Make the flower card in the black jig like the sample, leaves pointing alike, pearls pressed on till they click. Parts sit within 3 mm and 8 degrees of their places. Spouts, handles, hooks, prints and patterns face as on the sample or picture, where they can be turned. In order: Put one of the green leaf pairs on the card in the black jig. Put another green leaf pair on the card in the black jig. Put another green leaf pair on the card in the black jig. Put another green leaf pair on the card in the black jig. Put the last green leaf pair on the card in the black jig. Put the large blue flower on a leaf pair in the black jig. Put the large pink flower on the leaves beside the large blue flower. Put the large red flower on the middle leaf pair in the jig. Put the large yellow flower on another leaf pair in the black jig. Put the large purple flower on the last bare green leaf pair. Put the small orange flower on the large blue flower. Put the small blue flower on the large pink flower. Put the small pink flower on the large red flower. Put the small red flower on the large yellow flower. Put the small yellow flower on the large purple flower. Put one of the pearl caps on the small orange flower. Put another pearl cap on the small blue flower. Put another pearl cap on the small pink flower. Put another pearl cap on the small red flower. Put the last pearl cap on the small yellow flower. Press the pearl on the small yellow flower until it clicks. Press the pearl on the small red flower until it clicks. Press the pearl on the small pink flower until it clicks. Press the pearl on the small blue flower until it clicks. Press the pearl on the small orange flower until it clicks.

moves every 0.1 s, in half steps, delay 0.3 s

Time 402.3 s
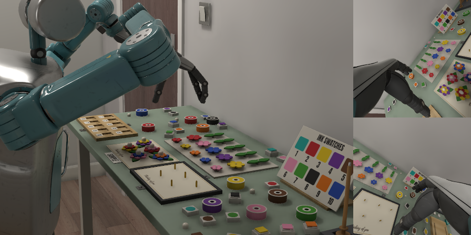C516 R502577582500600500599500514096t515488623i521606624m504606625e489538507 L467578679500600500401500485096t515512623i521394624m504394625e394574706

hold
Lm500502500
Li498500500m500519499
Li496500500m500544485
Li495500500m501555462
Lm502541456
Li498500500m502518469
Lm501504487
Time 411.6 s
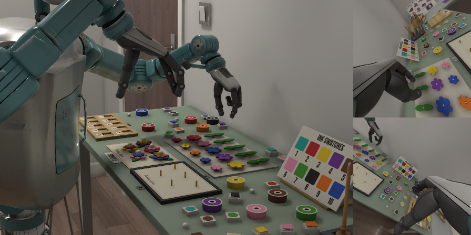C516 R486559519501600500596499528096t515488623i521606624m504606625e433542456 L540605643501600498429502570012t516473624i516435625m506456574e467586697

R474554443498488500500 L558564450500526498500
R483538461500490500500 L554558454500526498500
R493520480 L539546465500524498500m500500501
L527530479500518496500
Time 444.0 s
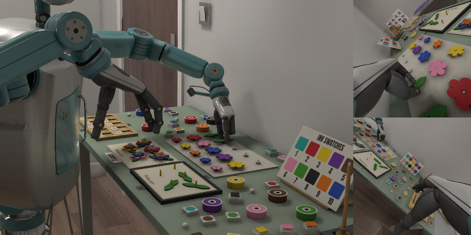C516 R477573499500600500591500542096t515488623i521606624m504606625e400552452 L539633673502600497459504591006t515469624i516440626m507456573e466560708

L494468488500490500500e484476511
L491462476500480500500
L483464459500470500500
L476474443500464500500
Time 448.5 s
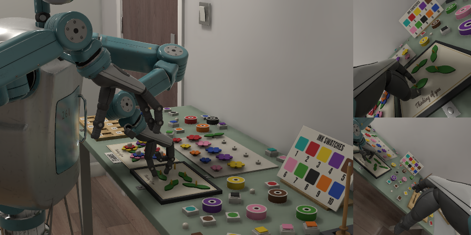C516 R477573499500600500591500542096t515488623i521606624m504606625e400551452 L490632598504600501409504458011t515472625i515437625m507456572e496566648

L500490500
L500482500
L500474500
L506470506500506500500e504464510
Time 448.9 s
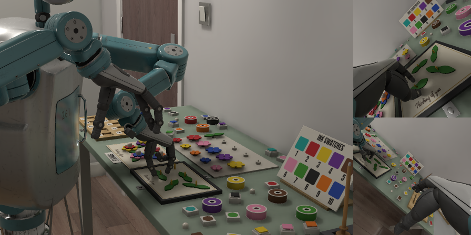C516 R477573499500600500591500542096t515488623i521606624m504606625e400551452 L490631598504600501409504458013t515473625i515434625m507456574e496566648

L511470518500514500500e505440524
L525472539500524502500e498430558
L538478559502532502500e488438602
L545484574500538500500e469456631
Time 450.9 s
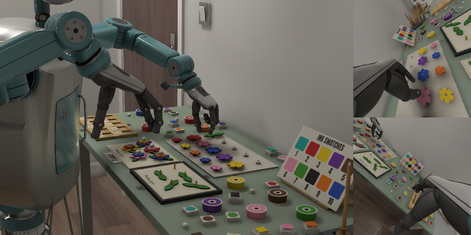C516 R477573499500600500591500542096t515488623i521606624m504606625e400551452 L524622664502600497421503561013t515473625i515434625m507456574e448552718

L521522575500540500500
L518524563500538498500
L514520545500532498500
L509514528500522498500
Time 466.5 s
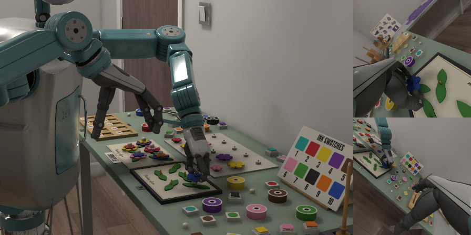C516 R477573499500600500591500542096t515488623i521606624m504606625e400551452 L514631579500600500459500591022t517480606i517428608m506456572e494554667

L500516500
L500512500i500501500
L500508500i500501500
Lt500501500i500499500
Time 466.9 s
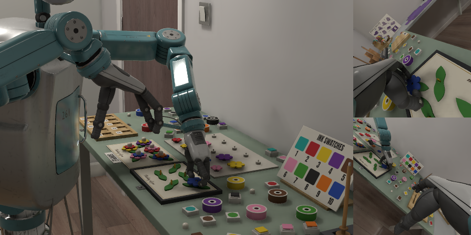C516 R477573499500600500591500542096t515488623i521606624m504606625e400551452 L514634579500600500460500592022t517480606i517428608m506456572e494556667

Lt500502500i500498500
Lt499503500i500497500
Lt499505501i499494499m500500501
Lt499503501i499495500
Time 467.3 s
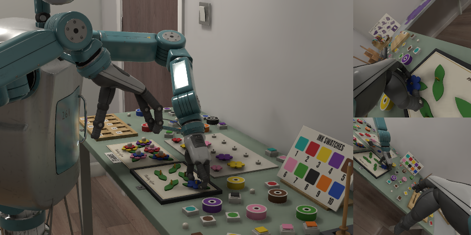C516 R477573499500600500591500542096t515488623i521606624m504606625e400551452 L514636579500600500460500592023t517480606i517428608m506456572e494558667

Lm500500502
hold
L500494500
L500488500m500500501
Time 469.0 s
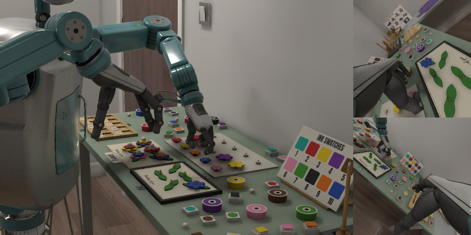C516 R477573499500600500591500542096t515488623i521606624m504606625e400551452 L517622608500600500443500582031t516485607i516422608m506456574e481548693

L510502610500482500500
L510510610500482500500e430508546
L510520608500482500500e439516534
L510532604502482502500e445524528
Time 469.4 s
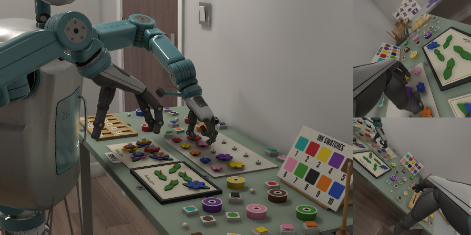C516 R477573499500600500591500542096t515488623i521606624m504606625e400552452 L519622631500600500433500574031t516485607i516422608m506456574e467549707

L509540598502482502500e455522520
L507538574502486500500
L504528548500488498500
L501514524
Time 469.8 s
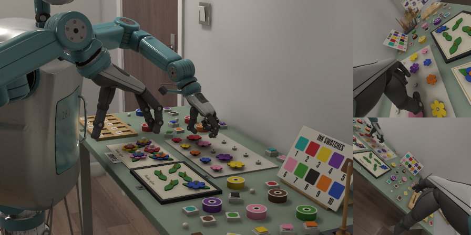C516 R477573499500600500591500542096t515488623i521606624m504606625e400551452 L521625654500600499424500565031t516485607i516422608m506456574e453552716

hold
L502500500
hold
hold
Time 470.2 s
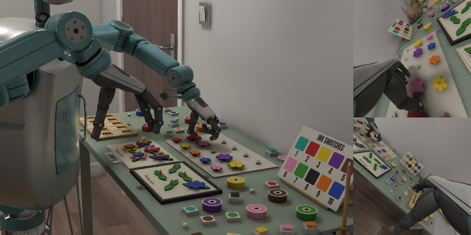C516 R477573499500600500591500542096t515488623i521606624m504606625e400551452 L522631665500600500419501558031t516485607i516422608m506456574e448554717

hold
L500508498502500502500
L500518498
L500522498
L498520500
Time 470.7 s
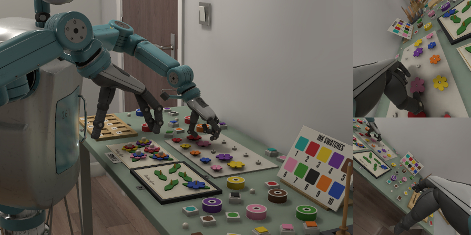C516 R477573499500600500591500542096t515488623i521606624m504606625e400551452 L522632666500600500419501558031t516485607i516422608m506456574e448554717

L498514500
L500508500
hold
L500502500
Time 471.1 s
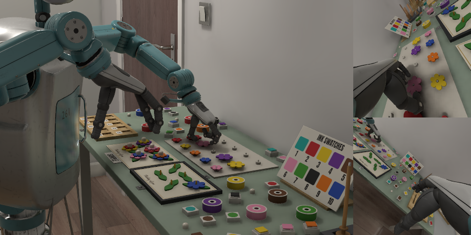C516 R477573499500600500591500542096t515488623i521606624m504606625e400551452 L522635665499600501419499558031t516485607i516422608m506456574e450555717

Lt500498499i500502499
Lt501496499i501504499
Lt501496499
Lt501495499i501505500
Lt500496500i500505500
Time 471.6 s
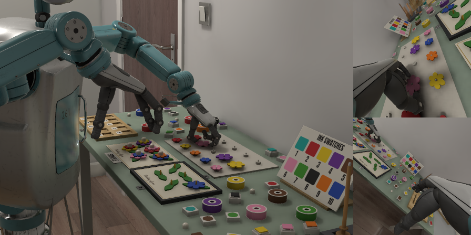C516 R477573499500600500591500542096t515488623i521606624m504606625e400551452 L522636665500600501419499558030t516484607i516422608m506456574e451555716

Lt500497500i500505500
Lt500501500i500500499m500500499
Li500499500m500500498
hold
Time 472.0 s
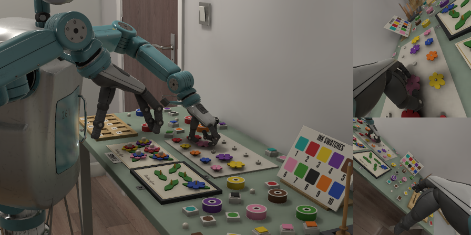C516 R477573499500600500591500542096t515488623i521606624m504606625e400551452 L522637665500600501419499558023t517480606i517427607m506456574e451555716

L500498500t500499500i500501500m500500498
hold
L500494500
L500492500i500502500
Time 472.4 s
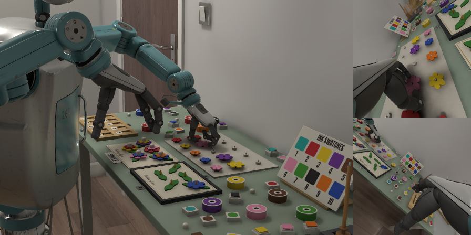C516 R477573499500600500591500542096t515488623i521606624m504606625e400551452 L522636665500600501419499558024t517480606i517427607m506456573e451555716

L500488500
L500480498
L496462486500504500500
L491446466500508500500
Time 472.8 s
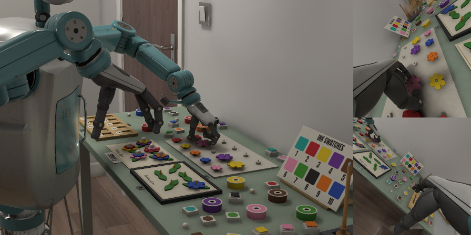C516 R477573499500600500591500542096t515488623i521606624m504606625e400551452 L522635665500600501419499558023t517480607i517428607m506456571e450555717

L482446439500512500500
L477456415500516500500
L471474401500518500500e543482481
L470488393500518500500e555484474
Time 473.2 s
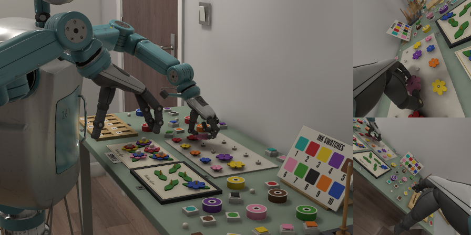C516 R477573500500600500591500542096t515488623i521606624m504606625e400551452 L521628662500600501420499560022t517480607i517428608m506456571e449554717

L470496391500518500500e563490466
L468500391498518502500e567496458
L468500391498518502500e570498452
L470500391498518500500e572498442
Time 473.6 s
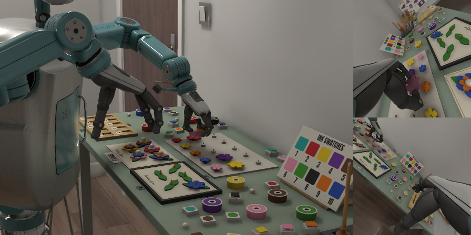C516 R477573499500600500591500542096t515488623i521606624m504606625e400552452 L516622643500600501428499569022t517480607i517428608m506456571e457551714

L470502393500518500500
L470502393500518500500
L468508391500516500500
L470516391498516500500
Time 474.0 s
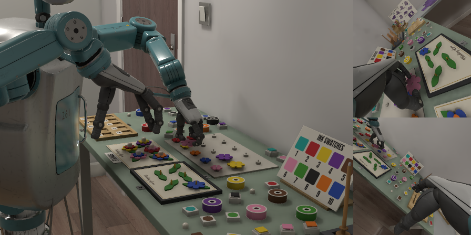C516 R477573499500600500591500542096t515488623i521606624m504606625e400552452 L509622620500600501438499578022t517480607i517428608m506456571e471550704

L472528397498518500500e553526412
L473536407498518500500e543528415
L478532429498516500500
L486524453500512500500
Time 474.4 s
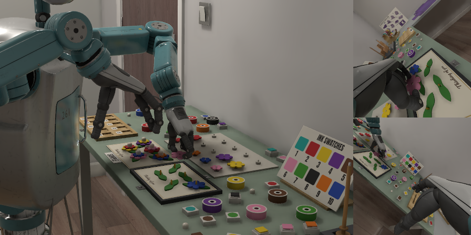C516 R477573499500600500591500542096t515488623i521606624m504606625e400551452 L503623597499600501448499585022t517480607i517428608m506456571e486553687

L493512478
L498504492
hold
hold
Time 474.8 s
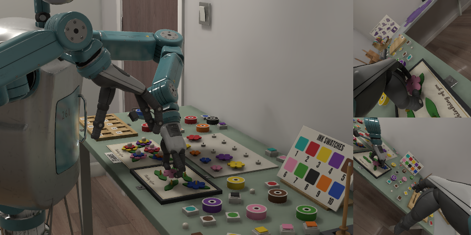C516 R477573499500600500591500542096t515488623i521606624m504606625e400551452 L498630581499600501458499591022t517480607i517428608m506456571e493558672

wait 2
L500506502498502500500
L500512504
L500516504
L500518502500500498500
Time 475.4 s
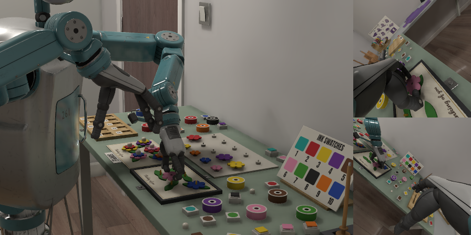C516 R477573499500600500591500542096t515488623i521606624m504606625e400551452 L498630580500600501458499591022t517480607i517428608m506456571e493559671

L500516500
L500514500i500501500
L500510500
L500506500t500501500i500499500
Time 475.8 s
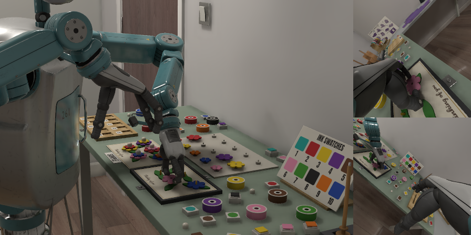C516 R477573499500600500591500542096t515488623i521606624m504606625e400551452 L498633581500600500459500591022t517480607i517428608m506456571e492561672

Lt500502500
Lt499503500i500497500
Lt499504501i499495500m500500501
Li499495500m500500502
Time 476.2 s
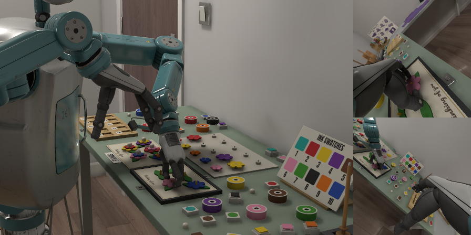C516 R477573499500600500591500542096t515488623i521606624m504606625e400551452 L498636581500600500459500591023t517480607i517428608m506456571e492563672

hold
Li500498500
Lm500500501
hold
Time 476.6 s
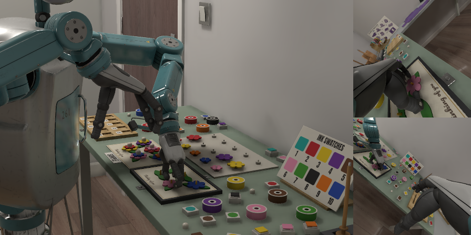C516 R477573499500600500591500542096t515488623i521606624m504606625e400551452 L498636581500600500459500591029t516484607i516423608m506456572e492563672

hold
L500494500
L500488500
L502480500
L502472506
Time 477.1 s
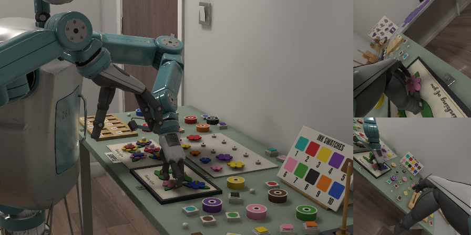C516 R477573499500600500591500542096t515488623i521606624m504606625e400551452 L498636581500600500459500591031t516484608i516421608m506456574e492563672

L503458520500496500500e495466522
L507452542500490500500e486458544
L512456570500486502500
L517466595500486502500
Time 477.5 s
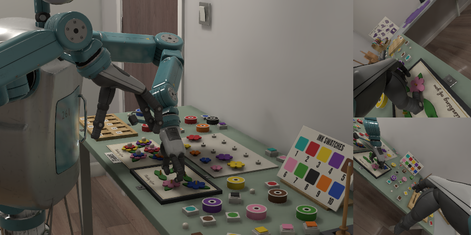C516 R477573499500600500591500542096t515488623i521606624m504606625e400551452 L498631582500600500459500591031t516484608i516421608m506456574e492560673

L518482607500486500500
L518494611500484500500
L518498613500484500500e423488585
L520500615500484502500
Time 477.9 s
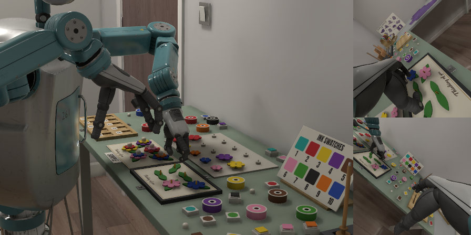C516 R477573499500600500591500542096t515488623i521606624m504606625e400552452 L501622598500600499450500587031t516484608i516421608m506456574e486553686

L520500613502484500500
L520502613502484500500
L520502613502484500500
L520500613500484500500
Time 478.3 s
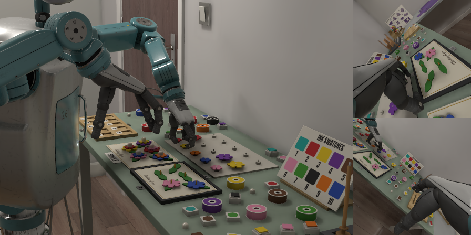C516 R477573499500600500591500542096t515488623i521606624m504606625e400551452 L505622621500600499440501580031t516484608i516421608m506456574e470551705

L520500613500484502500
L520504613502486502500
L520514615502486500500
L518526613502484500500
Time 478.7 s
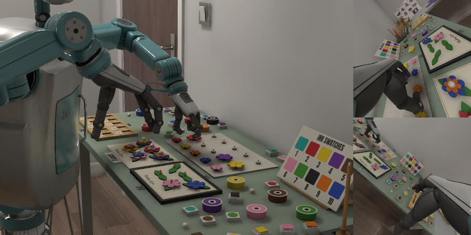C516 R477573499500600500591500542096t515488623i521606624m504606625e400551452 L509622645500600499432501573031t516484608i516421608m506456574e452552716

L518536607502484500500
L517540593502486500500
L514534569500488500500
L509524542500490500500
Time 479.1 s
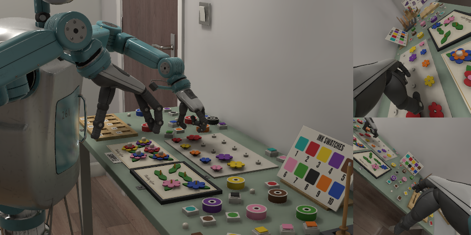C516 R477573499500600500591500542096t515488623i521606624m504606625e400551452 L513626669499600499424500565031t516484608i516421608m506456574e438555720

L501512518
hold
L500500500
hold
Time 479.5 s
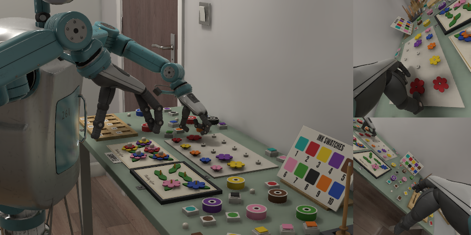C516 R477573499500600500591500542096t515488623i521606624m504606625e400551452 L515632681499600499419500558031t516484608i516421608m506456574e436556721

hold
L500506498502500498500
L498514498
L498518498
L500518500
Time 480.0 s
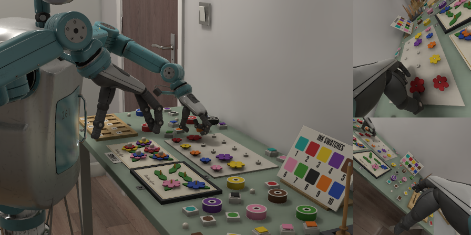C516 R477573499500600500591500542096t515488623i521606624m504606625e400551452 L515632681500600500419500558031t516484608i516421608m506456574e435556721

L500514500
L500508500
L500504500
hold
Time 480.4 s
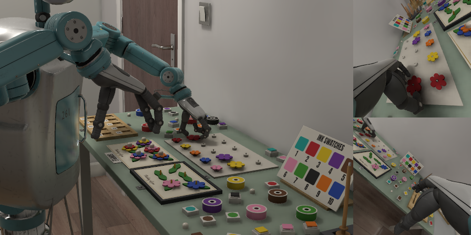C516 R477573499500600500591500542096t515488623i521606624m504606625e400551452 L515636681500600500419500558031t516484608i516421608m506456574e436556721

hold
Lt500499499i500502500
Lt501496499i501505500
hold
Lt501495500i501505500
Lt500496500i500505500
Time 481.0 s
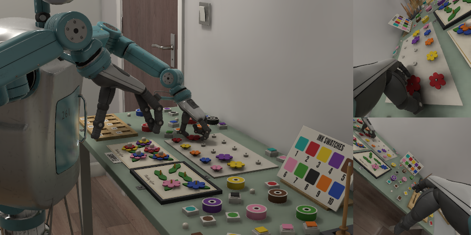C516 R477573499500600500591500542096t515488623i521606624m504606625e400551452 L515637681500600500419500558030t516484607i516422608m506456574e437556721

Lt500497500i500505500
Lt500501499i500501499
Lm500500499
Lm500500498
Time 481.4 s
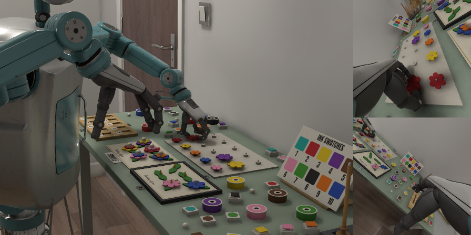C516 R477573499500600500591500542096t515488623i521606624m504606625e400551452 L515637681500600500419500558023t516480607i517428608m506456574e437556721

L500498500t500499500i500501500
hold
L500496500m500500499
L500494500
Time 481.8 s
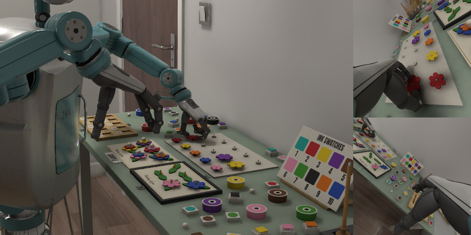C516 R477573499500600500591500542096t515488623i521606624m504606625e400551452 L515636681500600500419500558024t516481606i517428607m506456573e437556721

L500488500i500502500
L500482500
L500464488500496500500
L497448470500492500500
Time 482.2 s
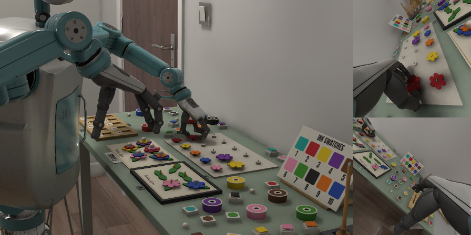C516 R477573499500600500591500542096t515488623i521606624m504606625e400551452 L515636681500600500419500558023t516480607i517428608m506456572e437556721

L494446444500486500500
L491454420500484500500
L491470402500484500500
L492486392500482500500
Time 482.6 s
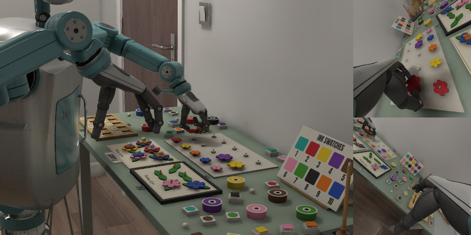C516 R477573500500600500591500542096t515488623i521606624m504606625e400551452 L515629678500600500417500556023t516480607i517429608m506456571e434556721

L490496390498482500500e579488477
L490498390498482500500
L490498390498482500500
L490502390500482500500
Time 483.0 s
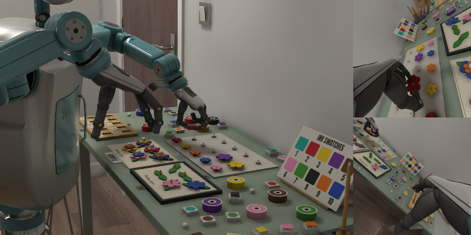C516 R477573499500600500591500542096t515488623i521606624m504606625e400551452 L513622659500600501411500546023t516480607i517429608m506456571e441555720

L490502390500482500500e613500426
L490502390498482500500e609502412
L490506390498482500500e602510399
L490514390498482500500e592522385
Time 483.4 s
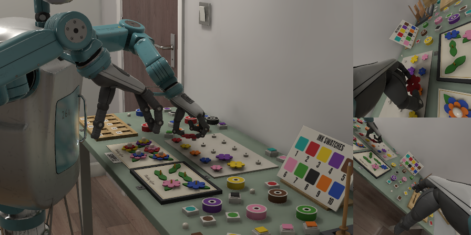C516 R477573500500600500591500542096t515488623i521606624m504606625e400551452 L511622636500600501406500535023t516480607i517429608m506456571e462553711

L488528394500482500500e580530379
L489536400500482500500e562538380
L493534422500484500500e539536403
L494526446500488500500e522528433
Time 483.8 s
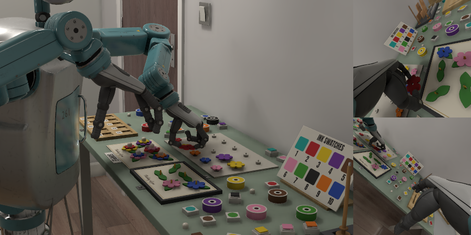C516 R477573499500600500591500542096t515488623i521606624m504606625e400551452 L509623613500600500402500522023t516480607i517429608m506456571e484556690

L497514472
L498506490498498500500
hold
L500500502500500500500
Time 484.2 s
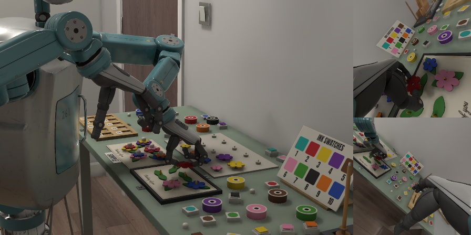C516 R477573499500600500591500542096t515488623i521606624m504606625e400551452 L507630596500600501401500511023t516480607i517429608m506456571e493562669

hold
L500502500
L500508502500502500500
L500514504
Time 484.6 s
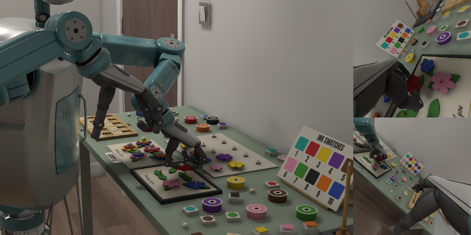C516 R477573500500600500591500542096t515488623i521606624m504606625e400551452 L507631595500600500400500510023t516480607i517429608m506456571e494563668

L500518502
L500518500
L500516500
L500514500
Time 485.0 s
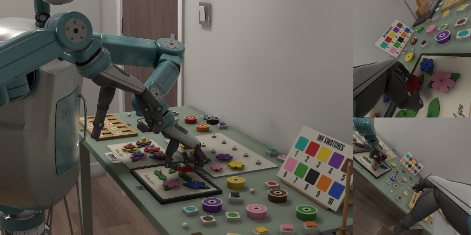C516 R477573499500600500591500542096t515488623i521606624m504606625e400551452 L507632596500600501401500510023t516480607i517429608m506456571e493564668

L500510500i500501500
Lt500501500i500499500
Lt500502500i500498500
Lt499503500i500497500
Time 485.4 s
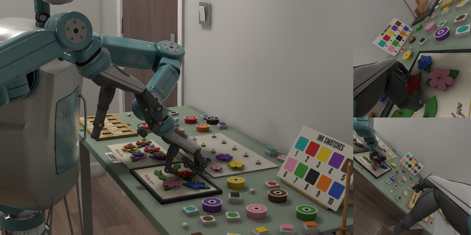C516 R477573499500600500591500542096t515488623i521606624m504606625e400551452 L507636596500600500401500510023t516480607i517429608m506456571e493566668

Lt499504501i499495500
L500500500i499494500m500500502
hold
Lm500500502
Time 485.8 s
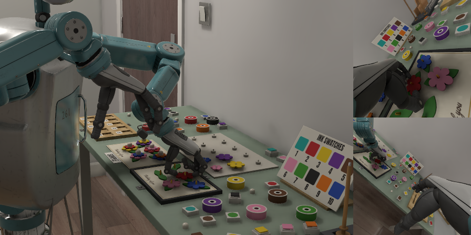C516 R477573499500600500591500542096t515488623i521606624m504606625e400551452 L507636596500600500401500510025t516482607i517427608m506456571e493567668

L500496500
L500490500m500500501
L500482500
L500476500
